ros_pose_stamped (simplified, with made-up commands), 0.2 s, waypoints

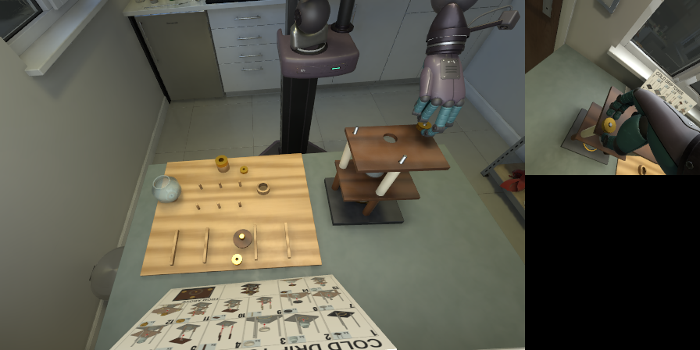R 576 173 283, -1 -1 -100, 99 -10 -1, 32, tips 15 23 124, 24 70 125, 6 71 125, -10 40 66, -21 40 58. Base. Camera 957 -191 662, -58 -2 -82, 5 100 -5
pose: {position: {x: 0.5756, y: 0.1731, z: 0.2825}, orientation: {x: -0.743, y: -0.670, z: 0.006, w: 0.001}}
gripper: {position: 0.0321}
thumb: {thumb_x: 0.0146, thumb_y: 0.0233, thumb_z: 0.1241}
index: {index_x: 0.0235, index_y: 0.0699, index_z: 0.1252}
middle: {middle_x: 0.0064, middle_y: 0.0710, middle_z: 0.1250}
ring: {ring_x: -0.0096, ring_y: 0.0404, ring_z: 0.0656}
little: {little_x: -0.0215, little_y: 0.0396, little_z: 0.0581}
base: {forward: 0.0000, left: 0.0000, turn_left: 0.000}

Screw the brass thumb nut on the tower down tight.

pose: {position: {x: 0.5772, y: 0.1722, z: 0.2836}, orientation: {x: -0.572, y: -0.821, z: 0.002, w: 0.000}}
gripper: {position: 0.0324}
thumb: {thumb_x: 0.0139, thumb_y: 0.0226, thumb_z: 0.1241}
index: {index_x: 0.0236, index_y: 0.0691, index_z: 0.1251}
middle: {middle_x: 0.0064, middle_y: 0.0708, middle_z: 0.1250}
ring: {ring_x: -0.0097, ring_y: 0.0402, ring_z: 0.0648}
little: {little_x: -0.0210, little_y: 0.0397, little_z: 0.0589}
base: {forward: -0.0001, left: -0.0006, turn_left: 0.000}
